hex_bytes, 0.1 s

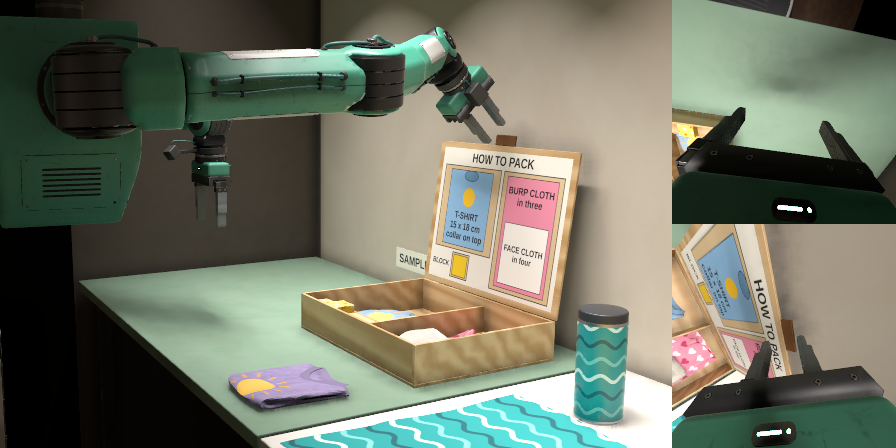R 310 76 1713, 62 71 33, 62 -70 36, 38. L -267 272 1815, 0 100 -1, -48 1 88, 110. Base. Camera 493, 0 15 99, 100 0 0

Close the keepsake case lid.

8047FC84D8018068079D8800800800800800800000800800800
